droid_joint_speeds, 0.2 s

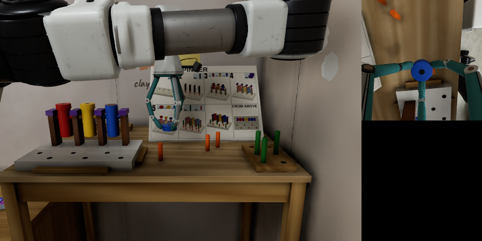R joints 117 81 -102 119 -82 99 68, 385 -343 100, -4 0 -100, -86 50 3, 37, tips 0 -25 198, 22 13 199, -22 13 199. Torso joints 280. Camera -298 -439 287, 97 9 -24, 9 -100 -1

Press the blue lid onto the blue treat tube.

[0.42, -0.55, -0.25, -0.10, 0.40, 0.05, 0.43, 0.87, 0.000, 0.000, 0.000, 0.000, 0.000, 0.000, 0.000, 0.000, 0.000, 0.001]
